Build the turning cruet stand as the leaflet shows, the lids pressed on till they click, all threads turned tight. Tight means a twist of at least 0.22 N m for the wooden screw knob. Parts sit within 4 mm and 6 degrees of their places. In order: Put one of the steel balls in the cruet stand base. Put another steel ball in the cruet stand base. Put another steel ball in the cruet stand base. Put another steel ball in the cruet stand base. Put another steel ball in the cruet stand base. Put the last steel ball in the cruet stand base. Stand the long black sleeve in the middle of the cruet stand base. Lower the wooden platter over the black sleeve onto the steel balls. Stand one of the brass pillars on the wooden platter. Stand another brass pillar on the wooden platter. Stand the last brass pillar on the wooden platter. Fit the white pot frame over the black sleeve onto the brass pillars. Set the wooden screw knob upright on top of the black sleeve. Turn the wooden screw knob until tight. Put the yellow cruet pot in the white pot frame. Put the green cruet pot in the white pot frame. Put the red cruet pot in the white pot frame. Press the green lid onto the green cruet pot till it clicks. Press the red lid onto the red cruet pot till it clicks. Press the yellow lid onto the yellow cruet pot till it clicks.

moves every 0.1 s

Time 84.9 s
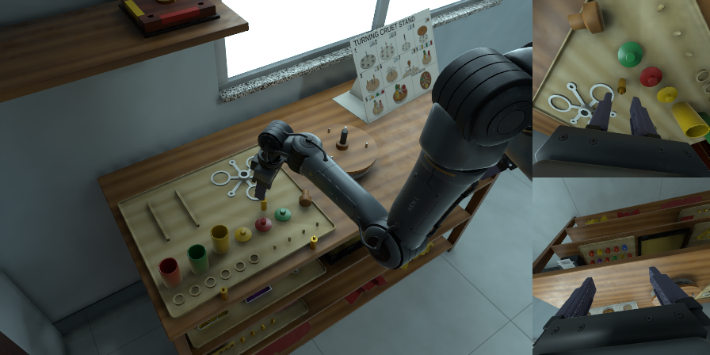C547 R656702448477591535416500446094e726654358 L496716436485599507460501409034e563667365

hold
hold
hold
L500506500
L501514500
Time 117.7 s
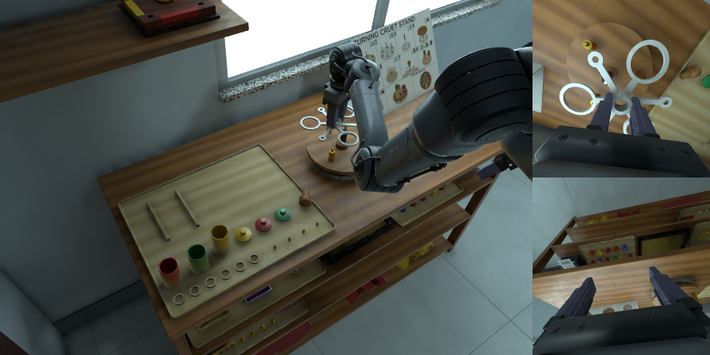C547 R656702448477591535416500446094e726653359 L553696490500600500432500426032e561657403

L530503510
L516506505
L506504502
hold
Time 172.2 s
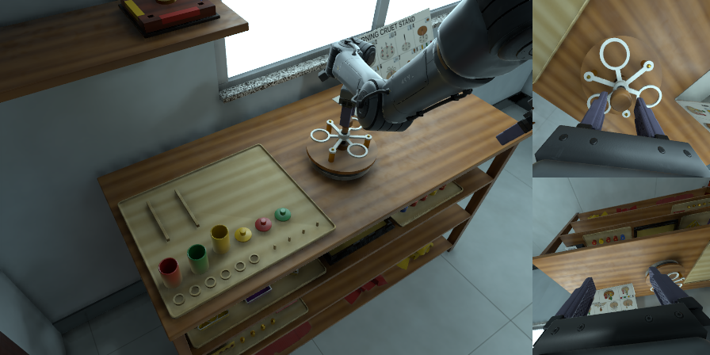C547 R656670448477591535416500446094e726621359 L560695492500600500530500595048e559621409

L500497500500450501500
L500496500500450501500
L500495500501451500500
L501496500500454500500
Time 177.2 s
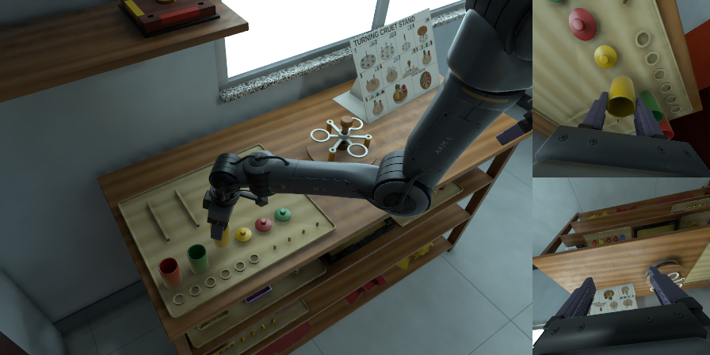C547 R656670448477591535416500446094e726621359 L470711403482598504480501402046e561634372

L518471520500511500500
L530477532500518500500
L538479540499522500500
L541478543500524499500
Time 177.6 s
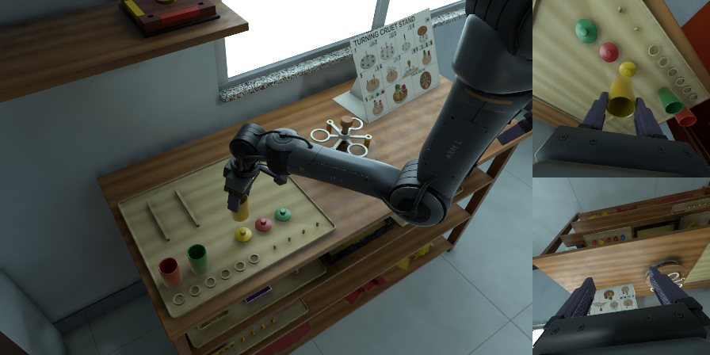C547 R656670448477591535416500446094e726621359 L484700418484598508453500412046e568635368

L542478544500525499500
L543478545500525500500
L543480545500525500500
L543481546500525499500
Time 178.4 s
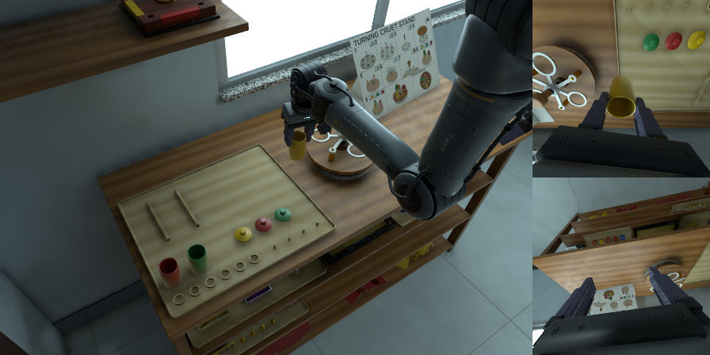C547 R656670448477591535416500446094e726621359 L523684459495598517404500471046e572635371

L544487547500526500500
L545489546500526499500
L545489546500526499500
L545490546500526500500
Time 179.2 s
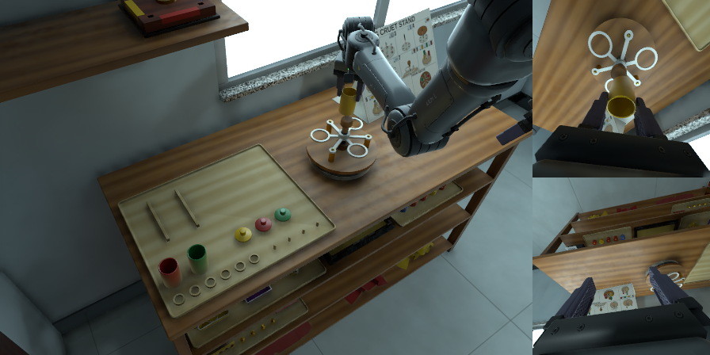C547 R656670448477591535416500446094e727621359 L562677500508599515413500550046e572627401

L532507532500518499500
L521516521501512500500
L510528510501506500500
L503534502
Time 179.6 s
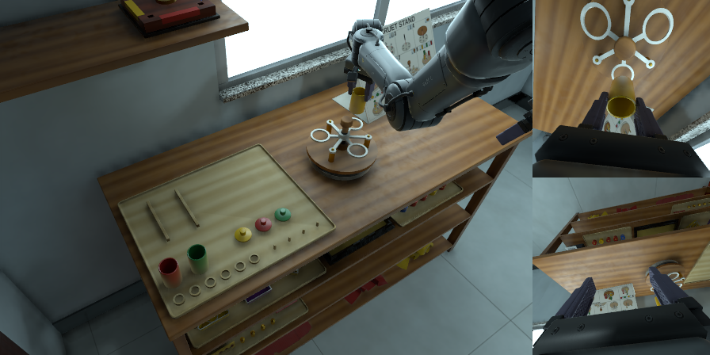C547 R656670448477591535416500446094e727621359 L571686508511599513422500563046e571621412

L499530499
L498520499
L499510500500500500500
hold
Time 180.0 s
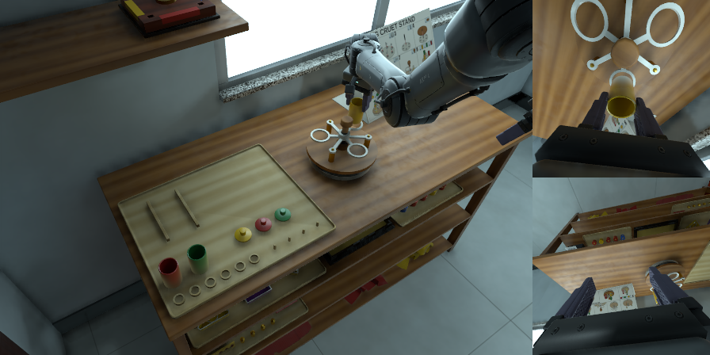C547 R656670448477591535416500446094e726621359 L570694508511598514422500563046e570620413

hold
hold
L500501500
L500503500500500499500
L499504500
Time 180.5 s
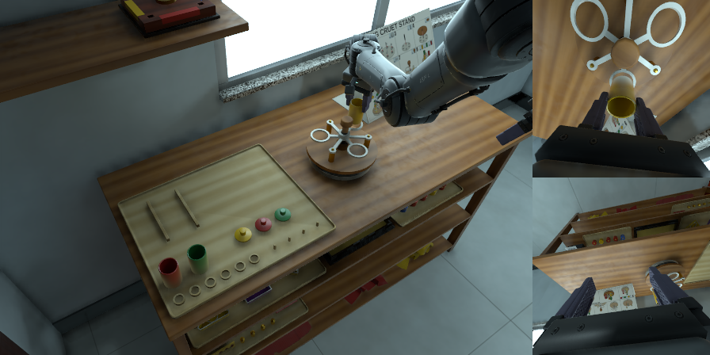C547 R656670448477591535416500446094e726621359 L570695508511598513422500563046e570619413

L499505500
L500506500
L500505500
L500505500
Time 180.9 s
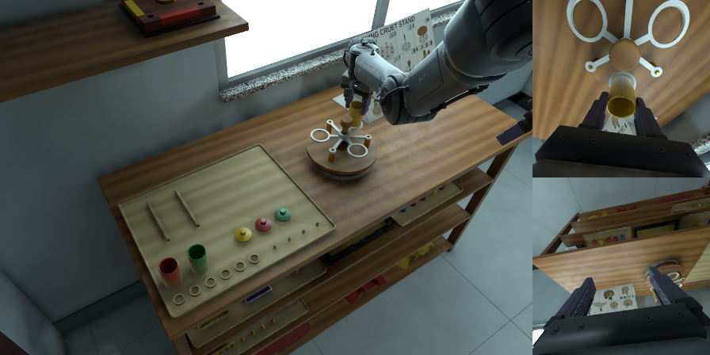C547 R656670448477591535416500446094e726621359 L570697508512598514422500563046e569619414

L500506500
L500505500
L500504500
L500503500
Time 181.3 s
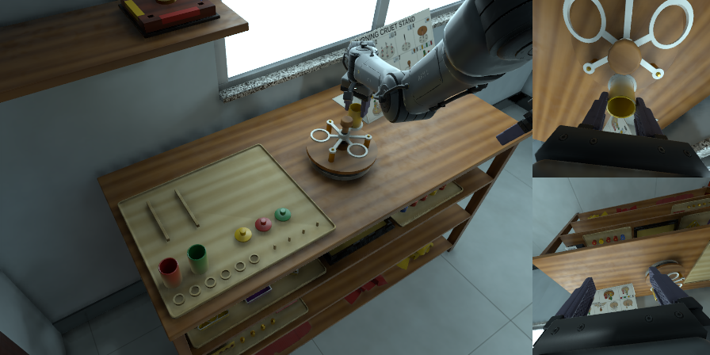C547 R656670448477591535416500446094e726621359 L570700508512598514422500563046e569618415

hold
hold
L500505500
L500511500
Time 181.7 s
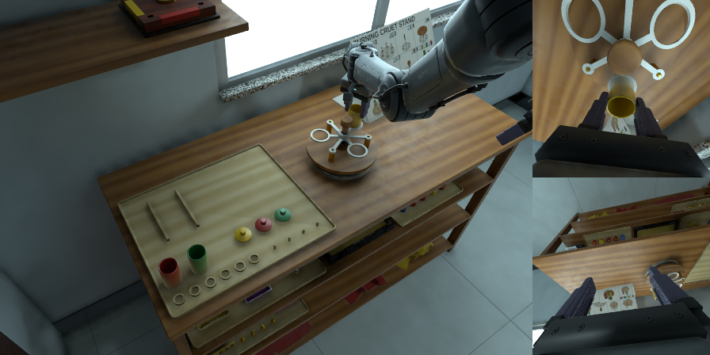C547 R656670448477591535416500446094e726621359 L570701508512598514422500563046e569618415

L500515500
L500516500
L500514500
L500509500501500500513
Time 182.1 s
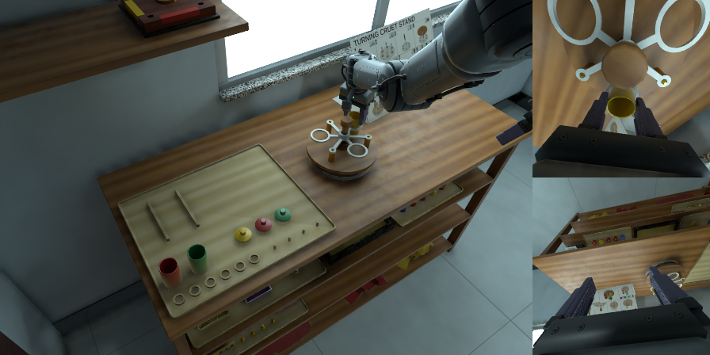C547 R656670448477591535416500446094e726621359 L570708508512598514422500563046e568615419

L500504499
L500501499
L500500500
hold
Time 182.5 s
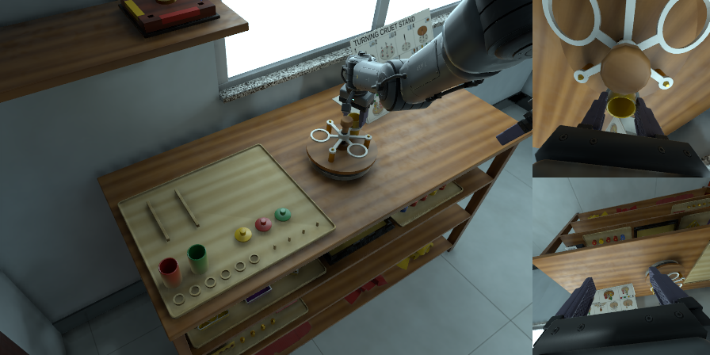C547 R656670448477591535416500446094e726621359 L570709508512598514422500563054e568615419

hold
L500499500
L500493500
L500485500
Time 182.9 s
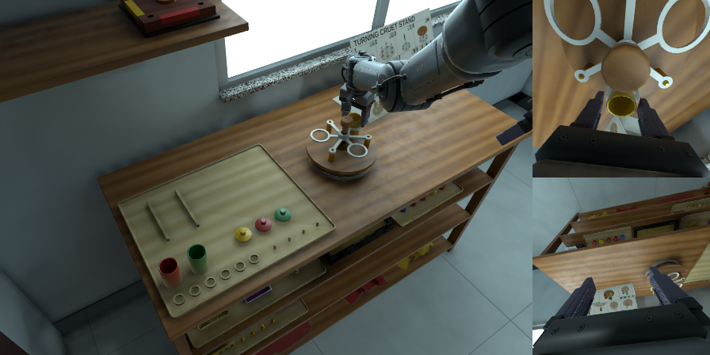C547 R656670448477591535416500446094e726621359 L570707508512598514422500563059e568616418

L498473497499498500500
L493463493499495499500
L482464482499490499500
L472472471498484499500
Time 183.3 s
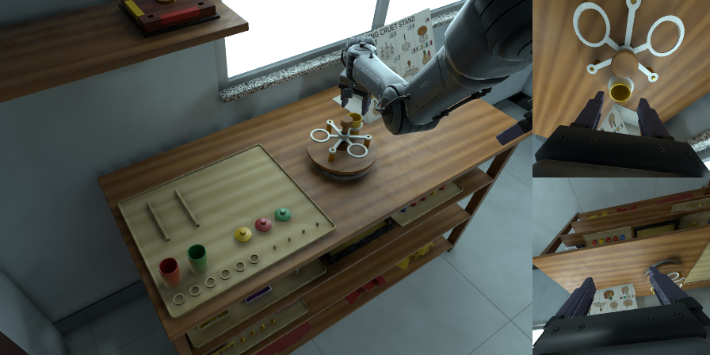C547 R656670448477591535416500446094e726621359 L566693504511598515417501556059e570623408

L464486461498478499500
L459499457498475499500
L456506455497474499500
L455506455497474499503
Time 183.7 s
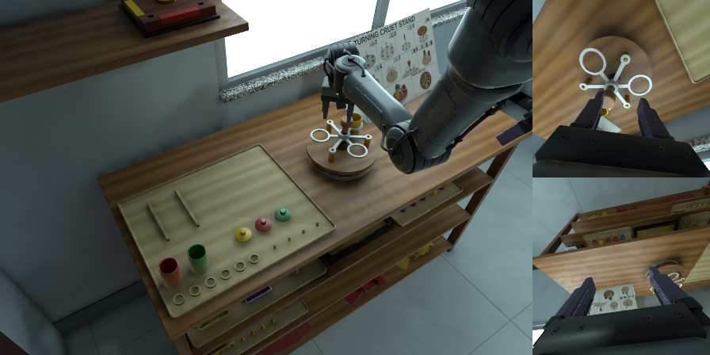C547 R656670448477591535416500446094e726621359 L549690486507599515403504523059e571631391

L455506455497474499500
L456507454497474499500
L456506455498474499500
L457506455498474499505
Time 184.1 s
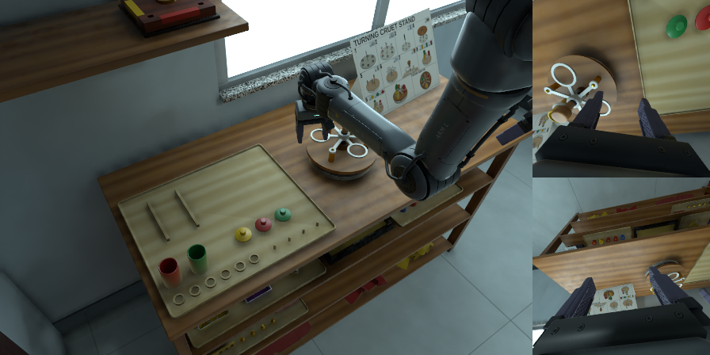C547 R656670448477591535416500446094e726621359 L529693465504599514402506482062e572634379

L457506455497474499500
L456506455497475499500
L456506455498475499500
L457507455498474499500
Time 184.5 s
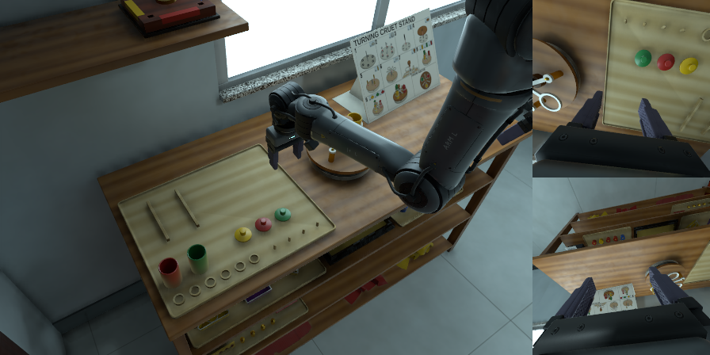C547 R656670448477591535416500446094e726621359 L510695445501599511417507445064e572635374

L457508455497474499500
L456509455497474499500
L457509455497475499500
L458511455497475499500
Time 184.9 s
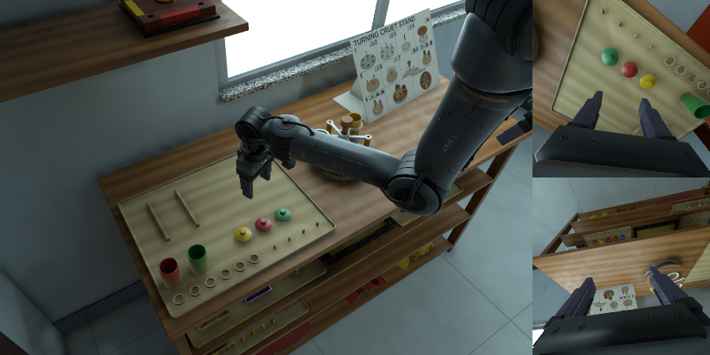C547 R656670448477591535416500446094e726621359 L491699424500600507445506417064e568635373

L457512456497474500500
L457513456497475500500
L458514456498475499500
L459515457498475499500
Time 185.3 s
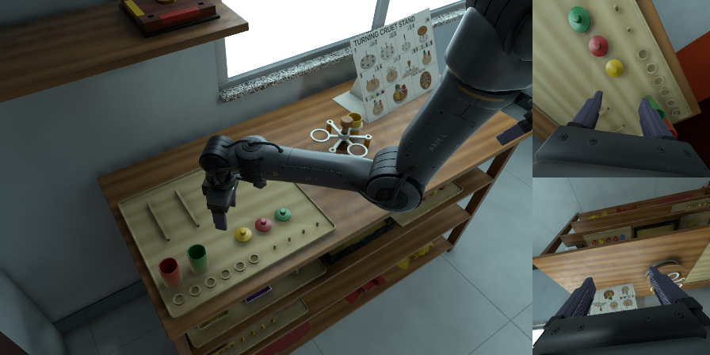C547 R656670448477591535416500446094e726621359 L472706404499600503482503402064e556633374

L463514460498478499500
L468513466498481500500
L478509477498486500500
L487505486499492500500e485494503
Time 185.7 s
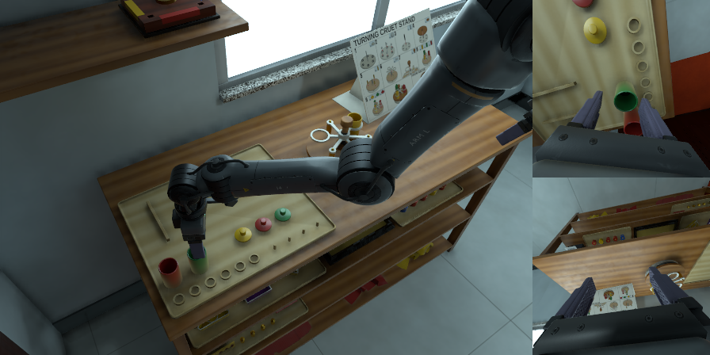C547 R656670448477591535416500446094e726621359 L458711389500600501512501401064e543629374

L494503493
L498501499499499500500
hold
hold
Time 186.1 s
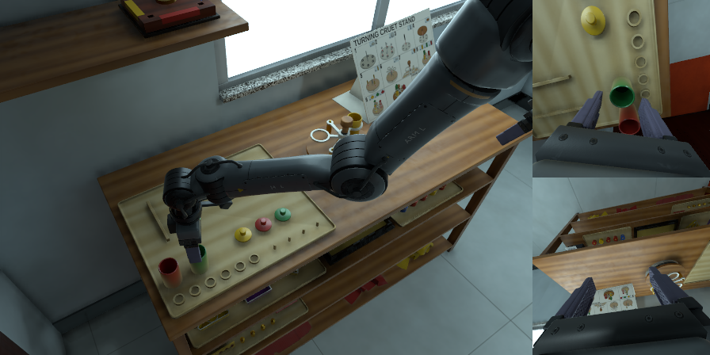C547 R656670448477591535416500446094e726621359 L456712387500600500515500401064e540628375

L501504499
L501509499
L501515499
L500518499501500501500
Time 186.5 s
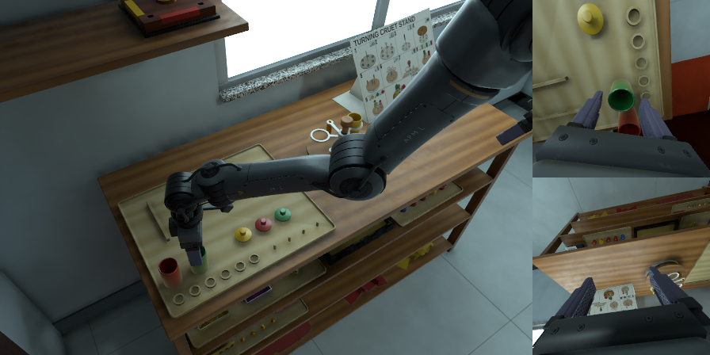C547 R656670448477591535416500446094e726621359 L456716387500600500515500401064e539628376

L500515500
L500510501500501500478
L500505500
hold
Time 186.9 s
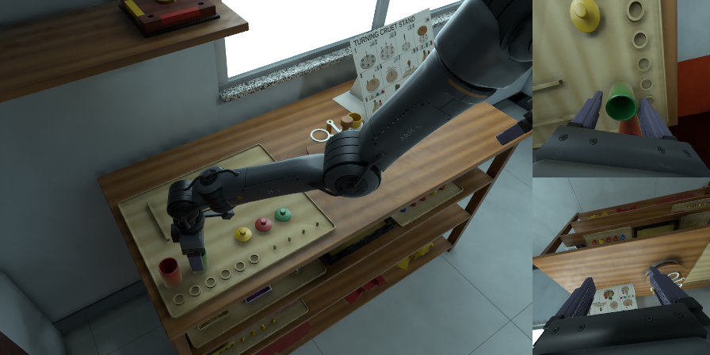C547 R656670448477591535416500446094e726621359 L456721387500600500514500401064e537627376

hold
L500500500
hold
L500499500
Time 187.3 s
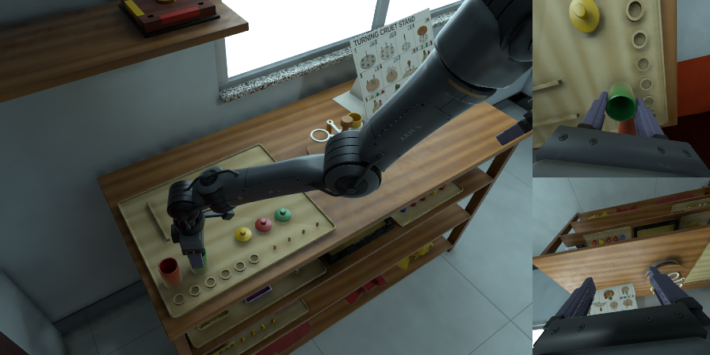C547 R656670448477591535416500446094e726621359 L456721387500600500514500401047e537627376

L500493500
L500486501500500500493
L506479505500502500504
L514474511500505500500
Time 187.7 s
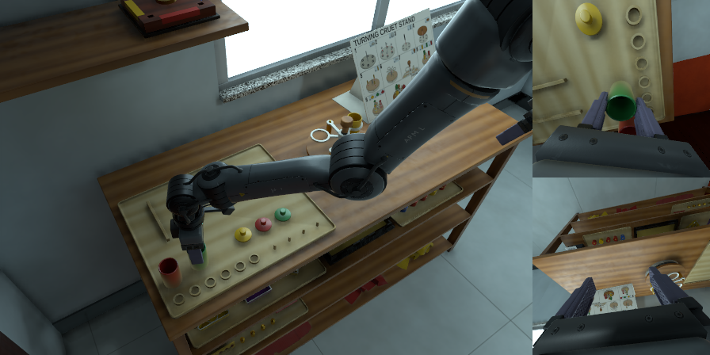C547 R656670448477591535416500446094e726621359 L457715388499600500513500401047e541629375

L527478521500509500500
L538483530500513500500
L546484535500515499500
L548483537500516499500
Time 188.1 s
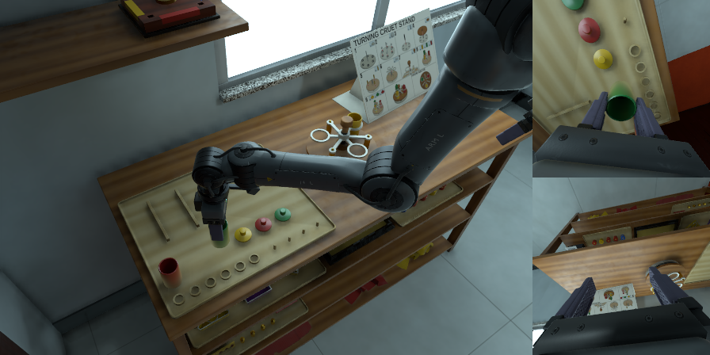C547 R656670448477591535416500446094e726621359 L473706400499600500495500400047e557634373

L548484538500516500500
L549485539500517500500
L549487539500517499500
L549488538500517499500
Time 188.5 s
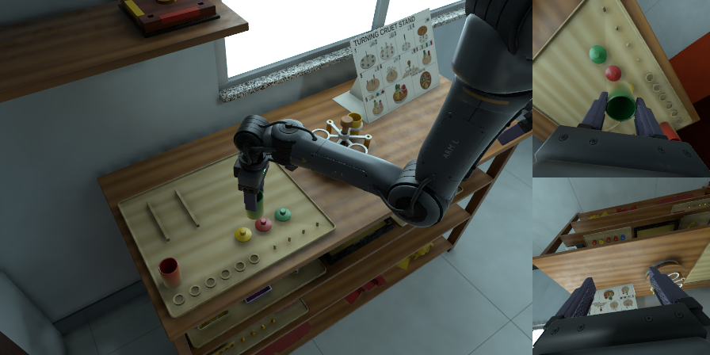C547 R656670448477591535416500446094e726621359 L495699417499600500470500405047e569635367

L549489538500517500500
L549490539500517500500
L549492539500517499500
L549493540500517499500
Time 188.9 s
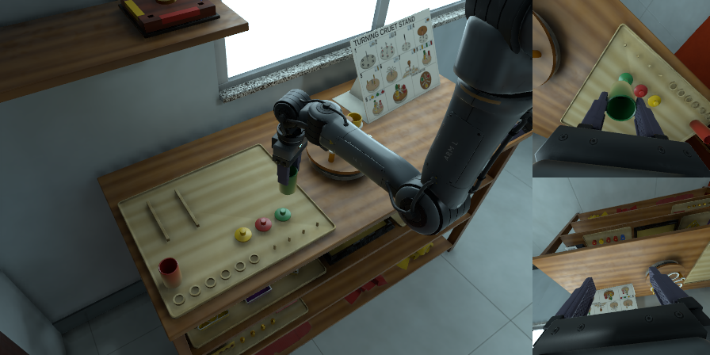C547 R656670448477591535416500446094e726621359 L517694435499600500446500416047e571636363

L549495539500516500500
L549496539500517500500
L549497539501517499500
L549499540501517499500
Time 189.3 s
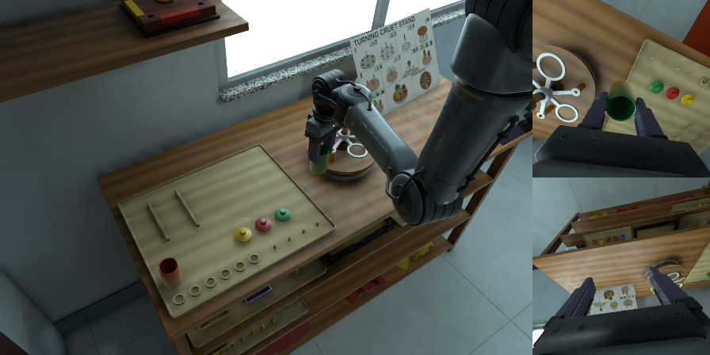C547 R656670448477591535416500446094e727621359 L539692452500600500426500433047e569635367

L550501540500517500500
L549502539500516500500
L544503535500515500500
L539504530500513500500
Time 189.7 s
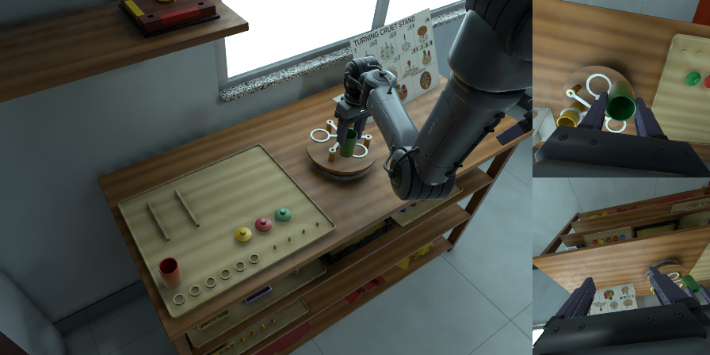C547 R656670448477591535416500446094e727621359 L560694469499600500412499453047e570634380

L528503522500510499500
L516501514501506499500
L506500506
hold
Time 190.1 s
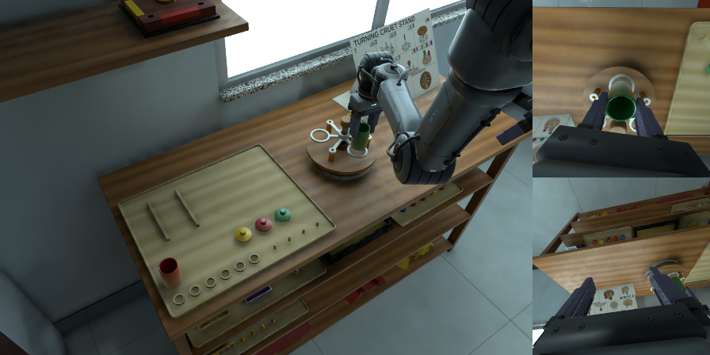C547 R656670448477591535416500446094e726621359 L569694476500600500407500462047e572633386

L500500499500500500500
hold
L500501500
L499503500
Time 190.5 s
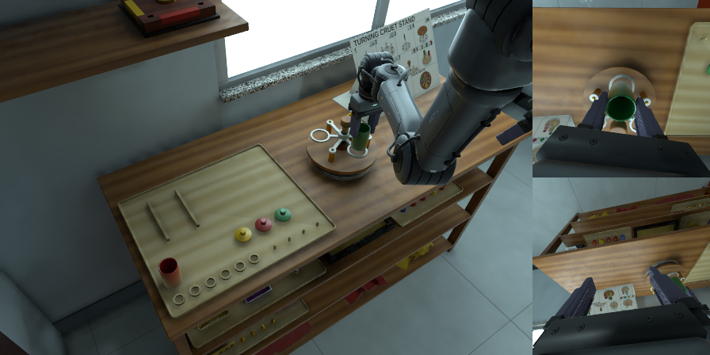C547 R656670448477591535416500446094e726621359 L569695476500600500407500462047e572633386

L499504499
L500505498500500501500
L500505499
L500505500
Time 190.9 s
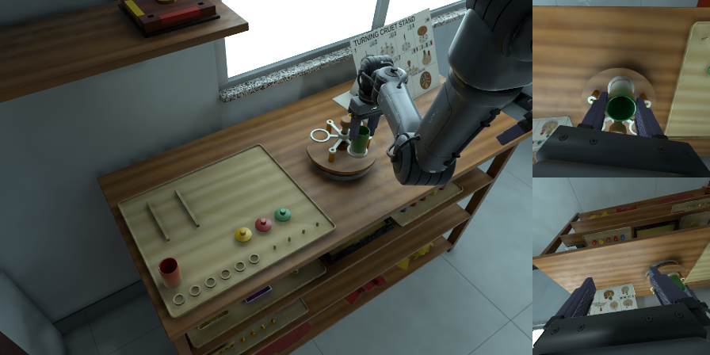C547 R656670448477591535416500446094e726621359 L569697475499600500407499462047e572633386

L500505501
L500505500
L500505500
L500505500
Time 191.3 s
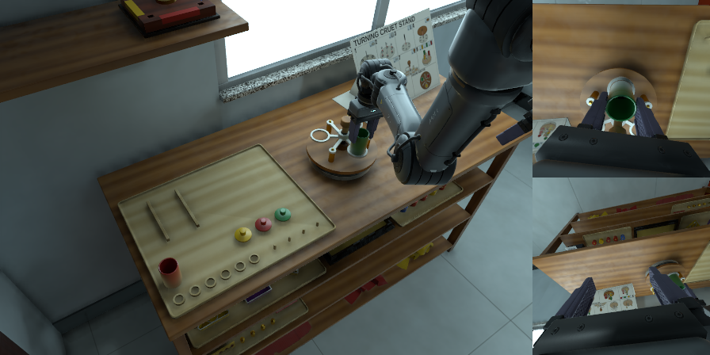C547 R656670448477591535416500446094e726621359 L569699476499600500407499462047e573633386

L500505500
L500504500
hold
hold
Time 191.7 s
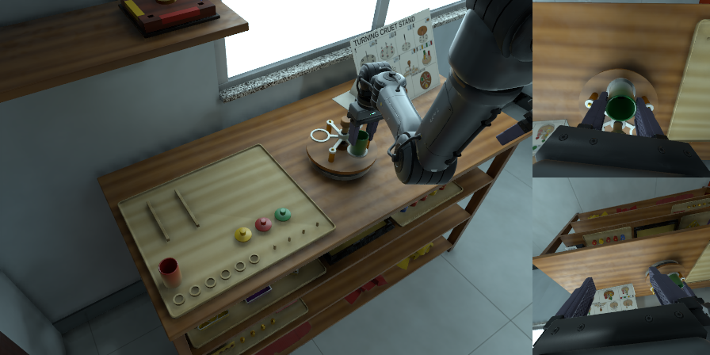C547 R656670448477591535416500446094e726621359 L569701476499600500407499462047e573633386

L500500500
L500505500
L500510500
L500514500
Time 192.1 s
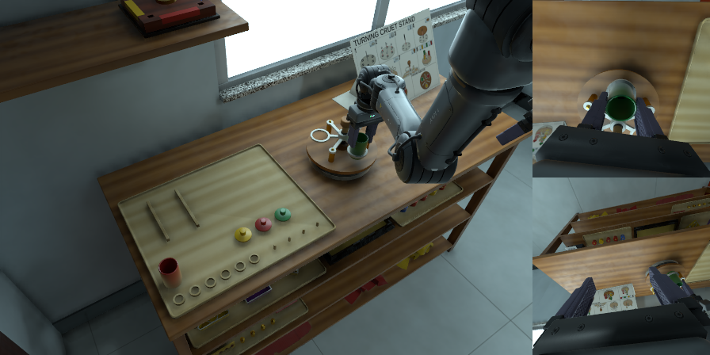C547 R656670448477591535416500446094e726621359 L569704476499600500407499462047e573632387

L500517500
L501514500
L501509500500500500512
L500505500
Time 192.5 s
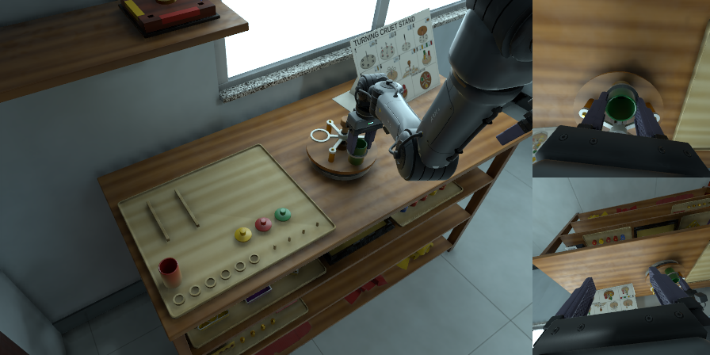C547 R656670448477591535416500446094e726621359 L569710476499600500407499463047e574632388

hold
L500501499
hold
hold
L500499500
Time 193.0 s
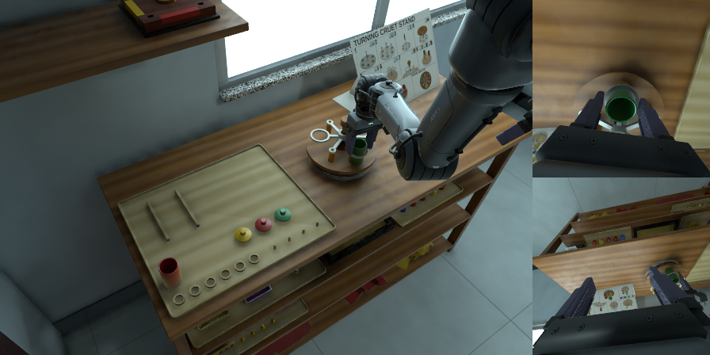C547 R656670448477591535416500446094e726621359 L569710475499600500407499462059e574632388

L500493500
L499486499
L497477498500499500500
L494473495500498500500
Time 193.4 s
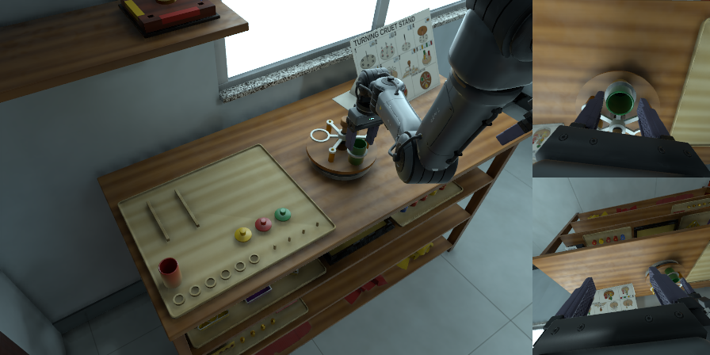C547 R656670448477591535416500446094e726621359 L568704475499600500408499462059e573633386

L483480487500494501500
L470490478500488501500
L459494470500484501500
L453494465501482502500
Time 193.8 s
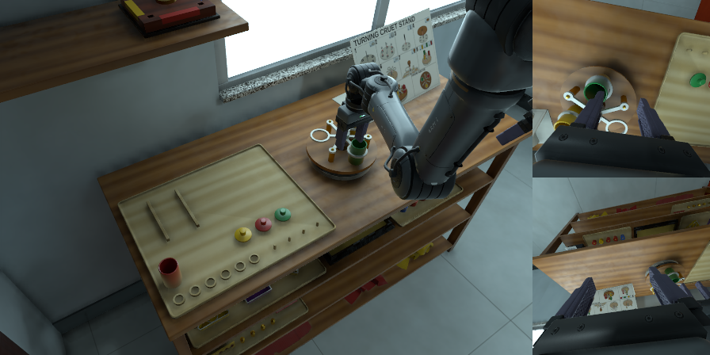C547 R656670448477591535416500446094e726621359 L556697466498600501415498447059e570635377

L451494463501481502500
L450495463500480502503
L451497464500480502500
L450498463500481503505
